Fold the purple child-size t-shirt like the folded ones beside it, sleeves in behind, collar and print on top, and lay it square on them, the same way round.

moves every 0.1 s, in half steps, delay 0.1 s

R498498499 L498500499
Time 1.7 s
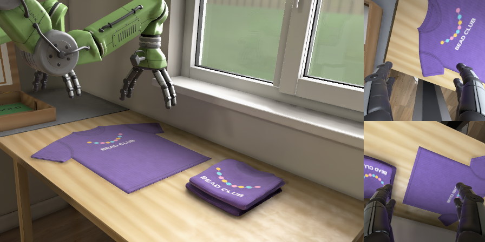C519 R481570499500600500408500538126t518426647i518574647m482574647r482426647e430532446 L400579542500600500593500462126t518574647i518426647m482426647r482574647e345531490

hold
Re503512502 L498498499e500498500
hold
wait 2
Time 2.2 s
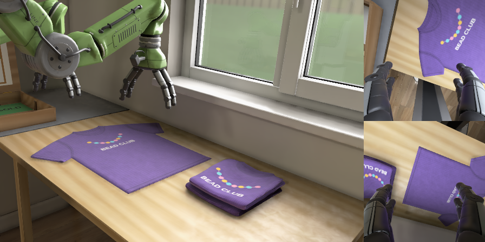C519 R481570499500600500408500538126t518426647i518574647m482574647r482426647e431533447 L400579542500600500593500462126t518574647i518426647m482426647r482574647e345531490

hold
B500500496
B500500484
B500500467
R500500497 B500500450
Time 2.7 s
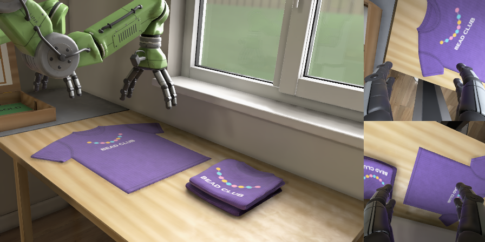C519 R481570497500600500408500540126t518426647i518574647m482574647r482426647e431533446 L402579542500600500592500461126t518574647i518426647m482426647r482574647e346531491

B500500438
B500500432
B500500431
B500500436
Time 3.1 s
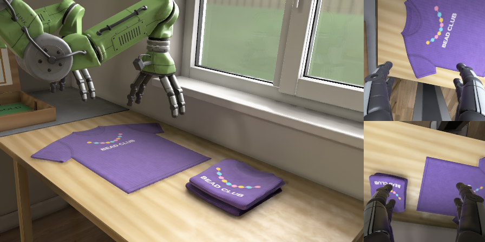C519 R488570479500600500416500554126t518426647i518574647m482574647r482426647e430533437 L417579537500600500584500446126t518574647i518426647m482426647r482574647e354531495

B500500445
B500500459
B500500476
hold
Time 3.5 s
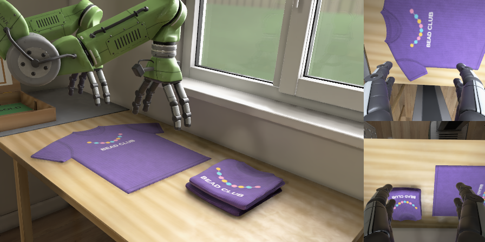C519 R492570461500600500426500567126t518426647i518574647m482574647r482426647e427533429 L431579529500600500574500433126t518574647i518426647m482426647r482574647e362531499

hold
hold
hold
hold
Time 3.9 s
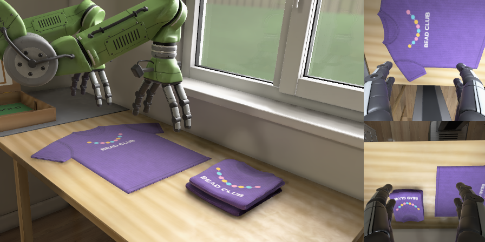C519 R492570459500600500427500568126t518426647i518574647m482574647r482426647e427533428 L432579528500600500573500432126t518574647i518426647m482426647r482574647e362531499

hold
R498502499 L498502499
R498516499e500516500 L498516499e500516500
R498532499e500534500 L498532499e500532500
R499542497e500544500 L498544499e500544500
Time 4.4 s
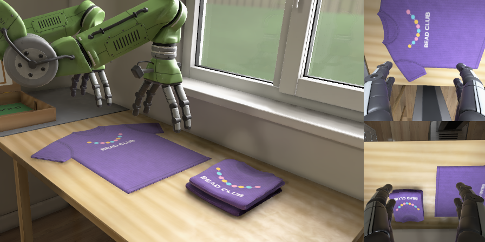C519 R492571459500600500427500568126t518426647i518574647m482574647r482426647e427535428 L432580529500600500573500432126t518574647i518426647m482426647r482574647e362532499

R498540499e500542500 L498540499e500544500
R498530499e500532500 L498530499e500534500
R498514499
hold
